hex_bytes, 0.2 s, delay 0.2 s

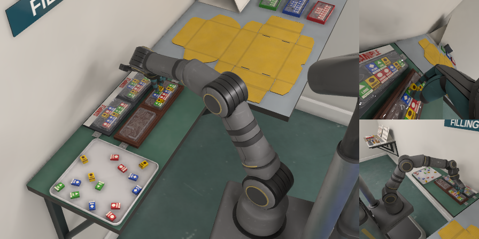R -58 986 1099, 0 100 0, 47 0 88, 5, tips 13 27 104, 13 52 105, 6 37 56. Base. Camera 1829, 1 72 69, 100 -1 0

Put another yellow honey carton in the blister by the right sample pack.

7FE81B80D7568BE81BFFF800800800800800800800800800800800800
